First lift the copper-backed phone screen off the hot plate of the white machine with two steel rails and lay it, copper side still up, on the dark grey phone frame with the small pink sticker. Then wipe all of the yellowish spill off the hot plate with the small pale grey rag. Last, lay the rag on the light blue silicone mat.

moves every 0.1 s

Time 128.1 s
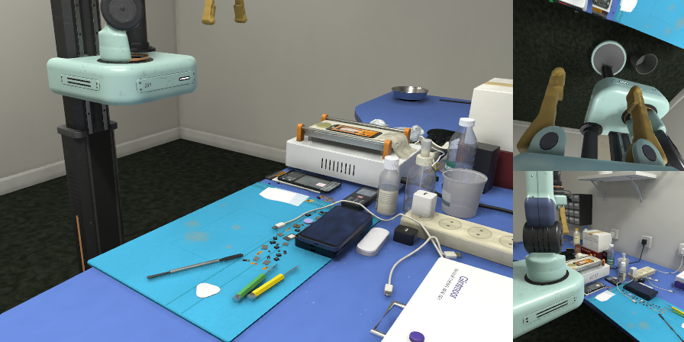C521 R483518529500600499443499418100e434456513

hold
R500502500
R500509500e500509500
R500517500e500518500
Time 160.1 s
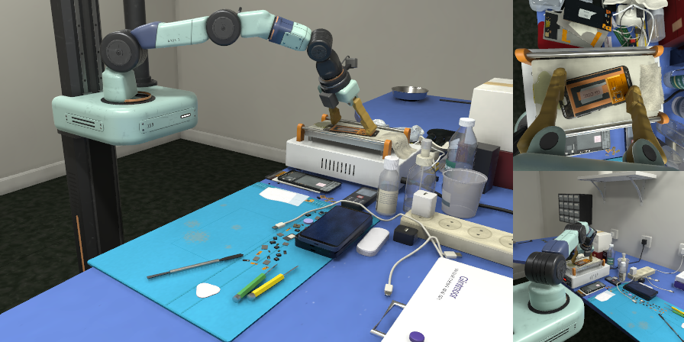C521 R560577530543583535563500423096e484519510

R500501502501489498500
hold
hold
hold
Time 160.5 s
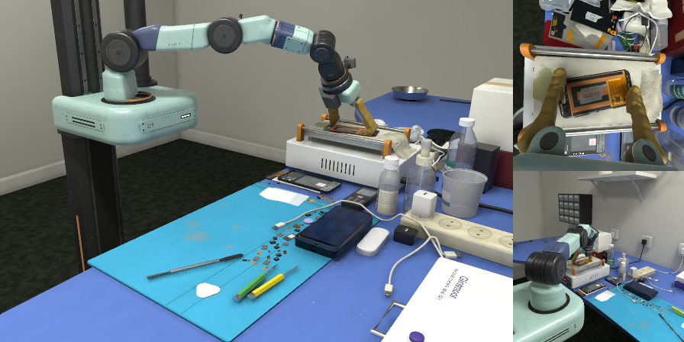C521 R560577530541582539568500427096e484523509

R500501499498505502500
R500501498498511503500
R501500498498514503500
R501500498498515503500
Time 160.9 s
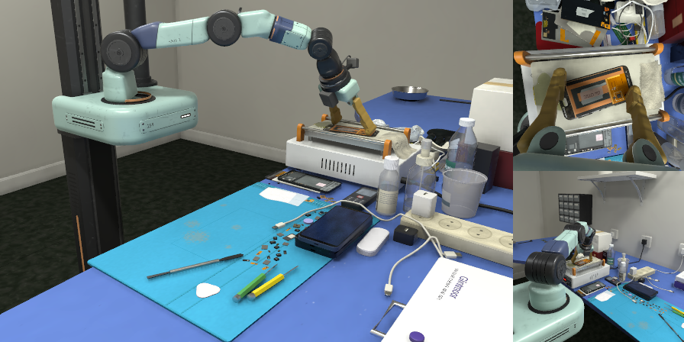C521 R560577530543585530556500417096e484519511

R501501498498514502500
R500502499499510501500
R499501500500501500500
R498501501501493500500
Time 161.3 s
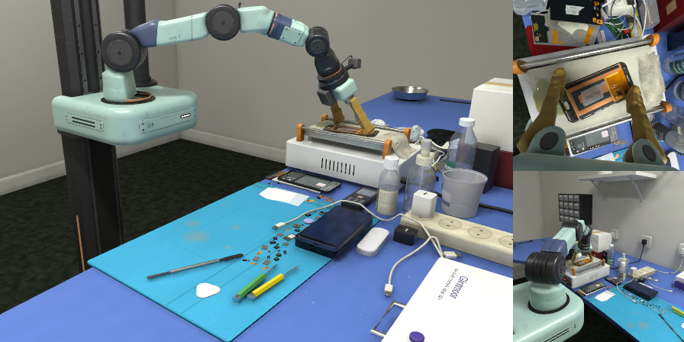C521 R560577529545586525549499413097e483517513

R499501502501489499500
R499501503501490499500
R500501501501499500500
R501501499500507500500
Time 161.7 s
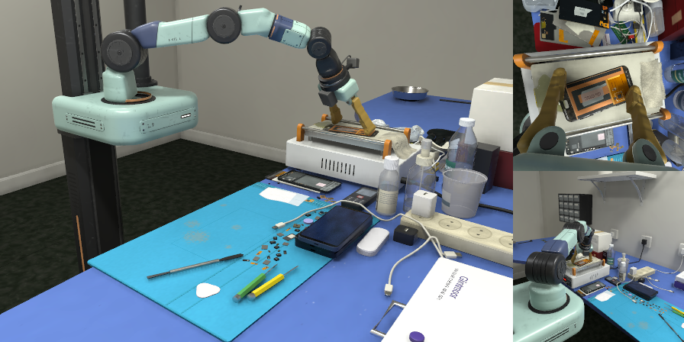C521 R560577530544585528554500416096e484518512

R500501500500503500500
R499501501500494499500
R498501502501489499500
R499501502501488499500
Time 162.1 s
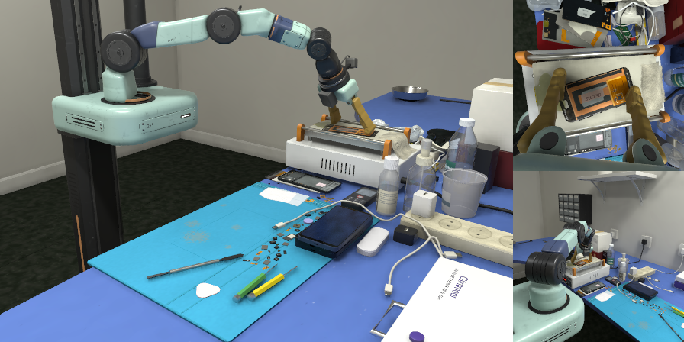C521 R559577530543585532561500421096e484518511

R499501501501492499500
R499501500
hold
hold
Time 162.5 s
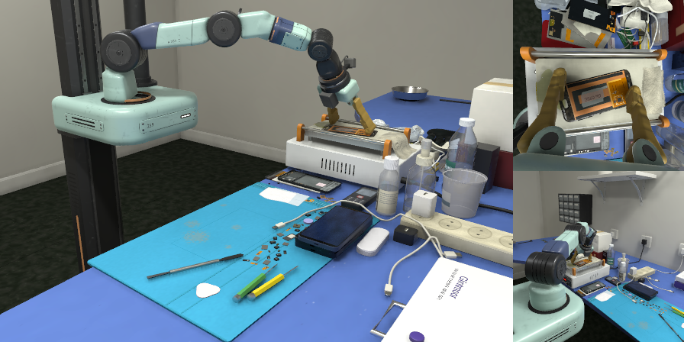C521 R559577531542584535564500423096e484520510

R498497500499501501460
R496493500499503502490
R496493500499507502460
R496496500498512504460
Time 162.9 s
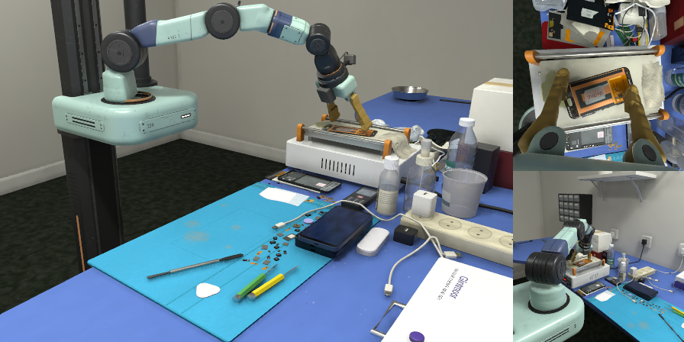C521 R558575531542586530558501419077e483516511

R496498500498515505465
R496499500498516506500
R495500500498516506500
R494500500498516506500
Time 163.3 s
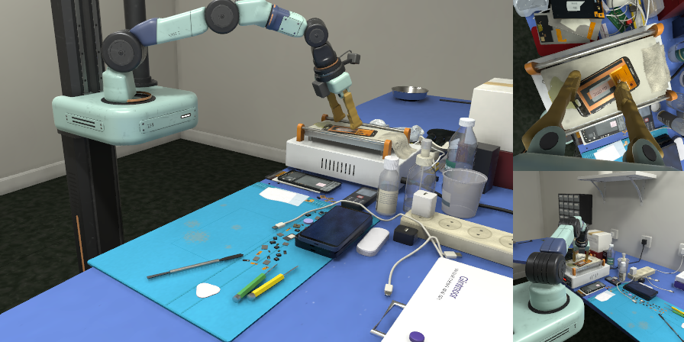C521 R556574531540590518537502407055e482514515

R494499500498517506500
R494499499498517506500
R494500500498517506500
R494501500498517505500
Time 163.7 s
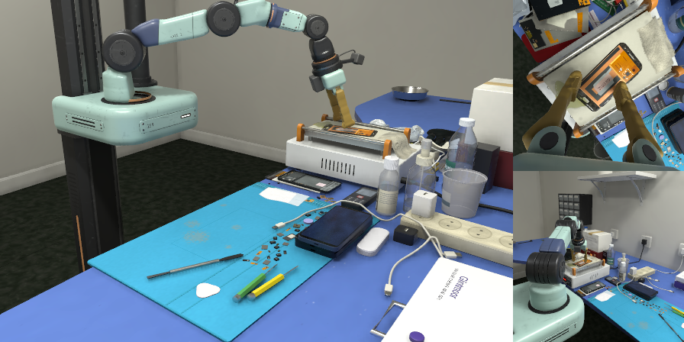C521 R554574530536593507516501401053e482515519

R493501500499517504500
R492501500500517503500
R492501500501517503500
R492501500501518502500
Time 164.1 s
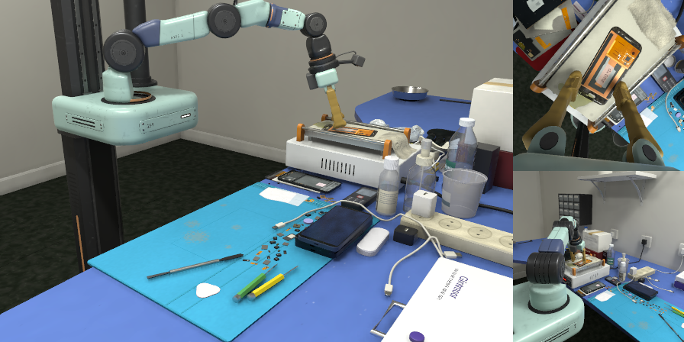C521 R550575530531595497487501401053e482516521

R493501501501517502500
R493501501500515502500
R495502500500511502500
R496501500500507501500
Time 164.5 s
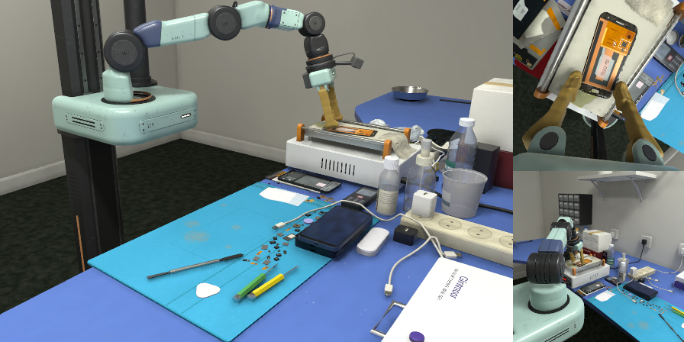C521 R548575531528596491468500405053e482518524

R498500500500504500500
hold
hold
R500503499501501501500
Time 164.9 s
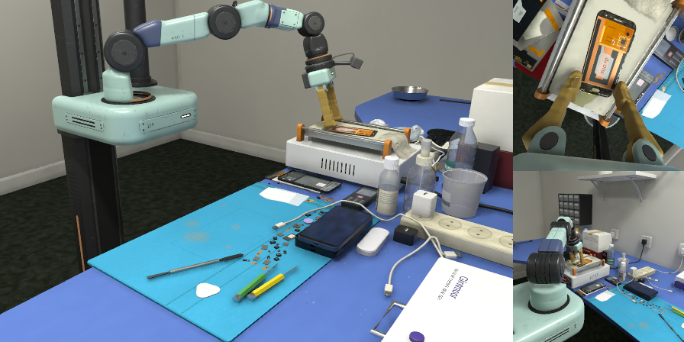C521 R547575531528596490465500406053e482517524

R500506499501502502500
R499507500
R499506500500500501500
hold
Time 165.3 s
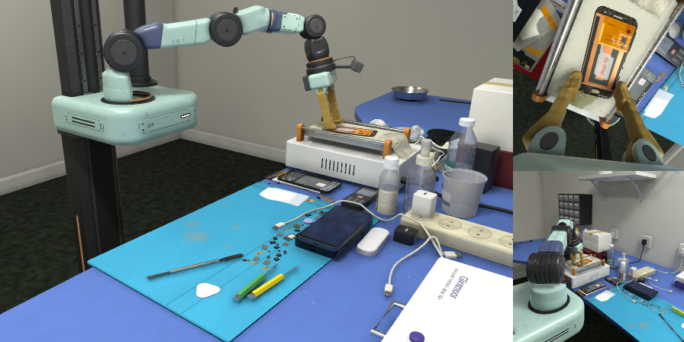C521 R547577531526596490464501407054e483521524

hold
R499504501500500502500
R498503502
R497503503
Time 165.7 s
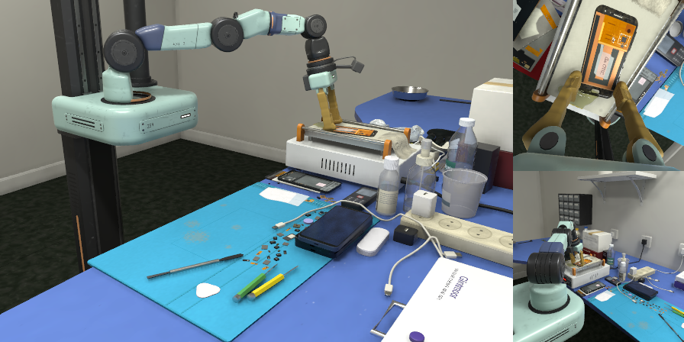C521 R547577531525596490463500407054e483524524

R496503503500499502500e501504501
R496503504e501504501
R497504503501500502500e499501501
hold
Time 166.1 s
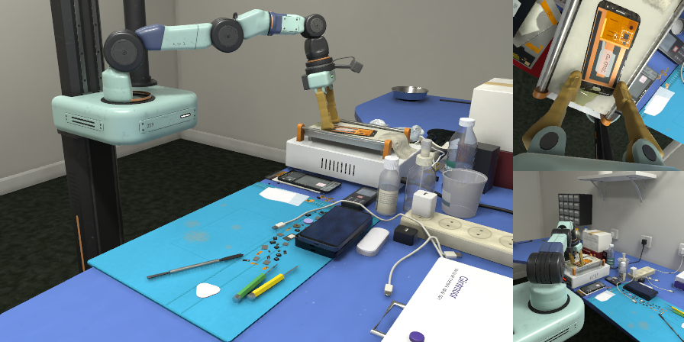C521 R546577531523597491464500407054e483524524

hold
R499503502
hold
hold
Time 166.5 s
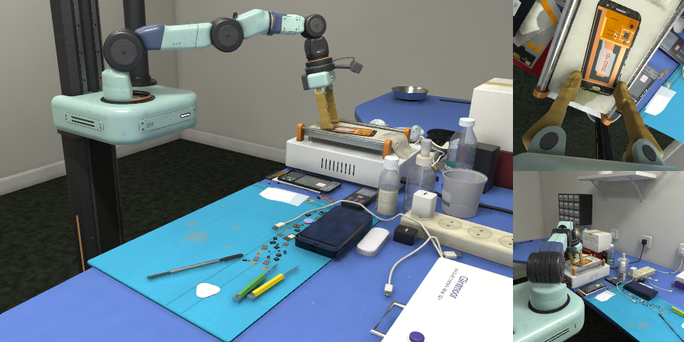C521 R546577532523597492464501407054e483524524

R500501500
R500499500499500500500e498493500
R500497500e497492500
R500497500e498495500
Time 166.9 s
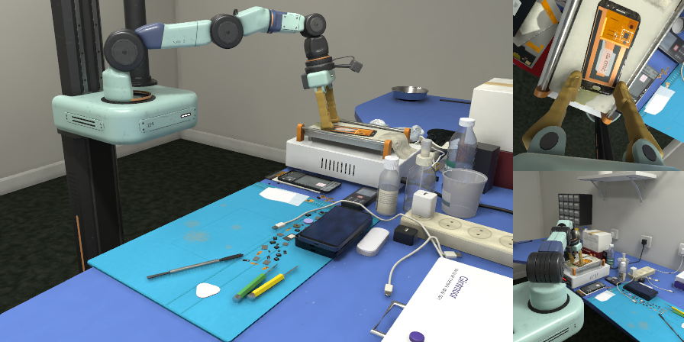C521 R546576532523597491464500407053e483522524

Re499498500
R500499500e498500500
Re499501498
hold
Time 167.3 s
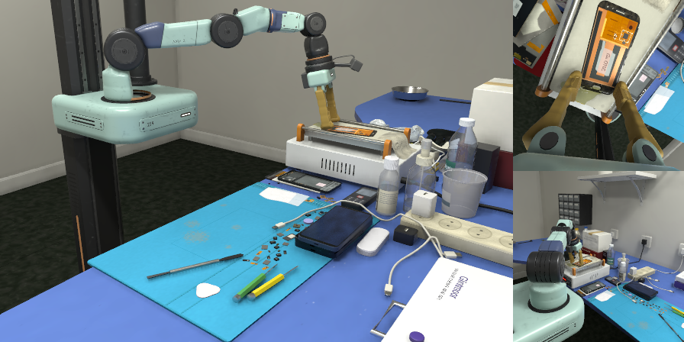C521 R546576532523597491464500407053e483522524

R501499499500499499540
R502498499500496498540
R503496499500493497540
R506495499499489496540
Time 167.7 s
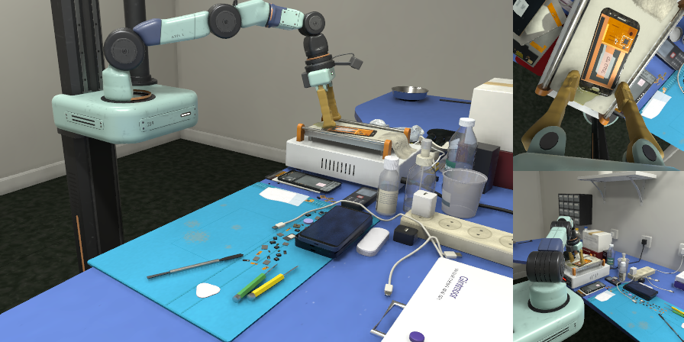C521 R547575531527596492471501404070e482517524

R509495498499485495536
R511498497499483494500
R511500496500482493500
R511500496501482494500
